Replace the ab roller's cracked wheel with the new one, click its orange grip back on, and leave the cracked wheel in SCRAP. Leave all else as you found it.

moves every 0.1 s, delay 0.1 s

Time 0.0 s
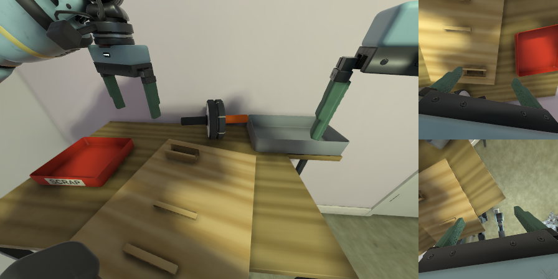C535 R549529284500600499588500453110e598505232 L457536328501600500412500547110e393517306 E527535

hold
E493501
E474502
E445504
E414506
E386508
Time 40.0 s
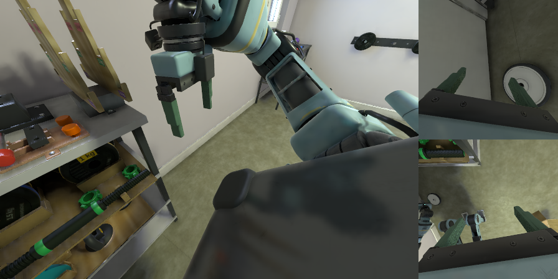C542 R493545315507600497546500589110e545524357 L413687159432569474562572530096e481609116 E437541

L520529501507487489500
L521528503507487488500
L521527504507486488500
L522526506506486488500
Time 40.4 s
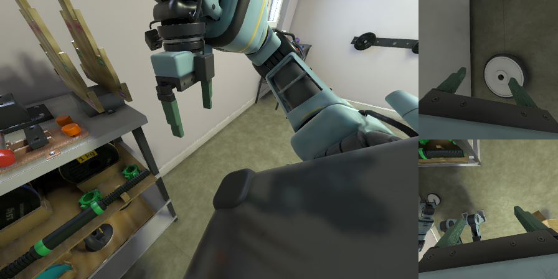C542 R493545315507600497546500589110e545524357 L421700159452582470565557550096e483613122 E437541

L522524508506488488500
L518518508505490491500
L513512505504493494500
L507506503502496496500
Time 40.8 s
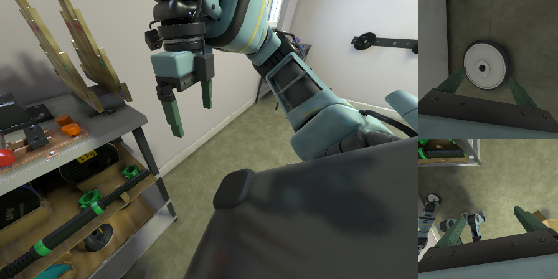C542 R493545315507600497546500589110e545524357 L430710162472591470562541567096e484617128 E437541

hold
hold
hold
L498508499500500501500
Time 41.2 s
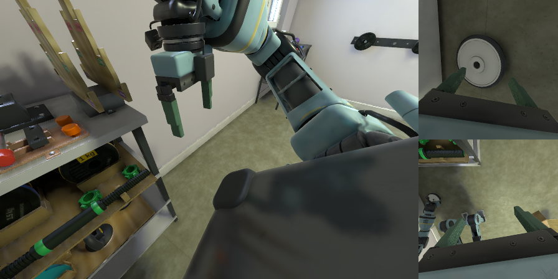C542 R493545315507600497546500589110e545524357 L432712163476592471561538569096e484617130 E437541

L497517497
L498520497501500501500
L498518497
L497513496
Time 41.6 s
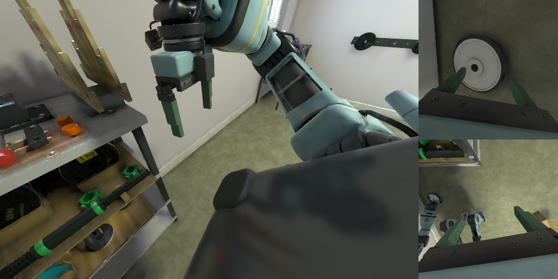C542 R493545315507600497546500589110e545524357 L431718162475592471561538570096e483618132 E437541

L496509496
L495505494
L493502492
L490500488
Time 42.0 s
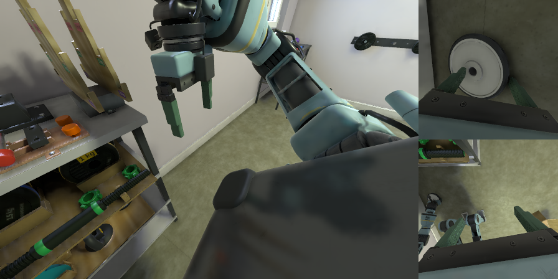C542 R493545315507600497546500589110e545524357 L429722160475592471560538570096e481619135 E437541

L488500486
L487500485
L487500484e488495493
L487500484e487494493
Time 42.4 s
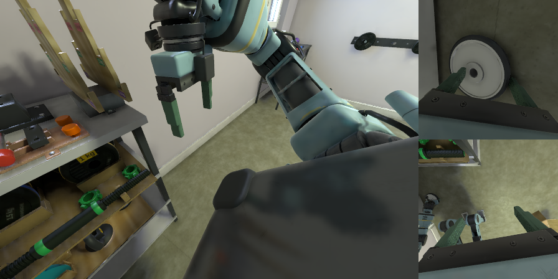C542 R493545315507600497546500589110e545524357 L424722154475592471561538570096e478618132 E437541

L487500484e489495494
L489500487e489495494
L490500489e487495494
L491500491e490496496
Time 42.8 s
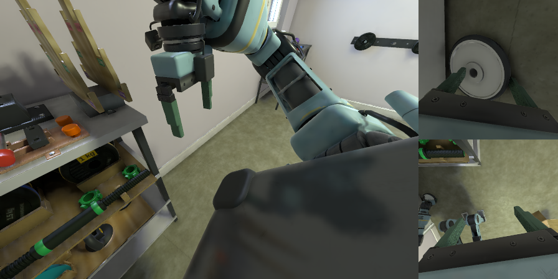C542 R493545315507600497546500589110e545524357 L419722148475592471560538570096e473616130 E437541

L494500492
L495499494
L496499495
L497500497
